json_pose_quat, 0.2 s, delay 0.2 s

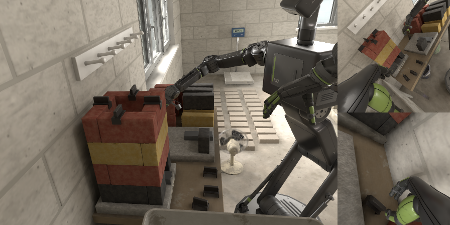R 564 -479 102, 8 -32 -94, 98 21 1, 30, tips 15 25 125, 24 69 126, 6 69 125, -10 40 66, -21 39 60. L 356 298 457, 0 -1 -100, -57 82 -1, 96, tips 15 12 123, 21 -106 124, 4 -106 125, -13 -107 122, -28 -104 102. Base. Camera 882 799 813, -27 -86 -44, -94 34 -7
{"right": {"position": [0.564, -0.479, 0.102], "rotation": [0.132, 0.622, 0.765, -0.102], "gripper": 0.030, "thumb": [0.015, 0.025, 0.125], "index": [0.024, 0.069, 0.126], "middle": [0.006, 0.069, 0.125], "ring": [-0.010, 0.040, 0.066], "little": [-0.021, 0.039, 0.060]}, "left": {"position": [0.356, 0.298, 0.457], "rotation": [0.001, -0.299, 0.954, -0.005], "gripper": 0.096, "thumb": [0.015, 0.012, 0.123], "index": [0.021, -0.106, 0.124], "middle": [0.004, -0.106, 0.125], "ring": [-0.013, -0.107, 0.122], "little": [-0.028, -0.104, 0.102]}, "base": [0.000, 0.000, 0.000]}

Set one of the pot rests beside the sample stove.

{"right": {"position": [0.566, -0.486, 0.093], "rotation": [0.135, 0.622, 0.765, -0.102], "index": [0.024, 0.070, 0.125], "ring": [-0.011, 0.040, 0.066]}, "left": {"position": [0.355, 0.298, 0.457]}}
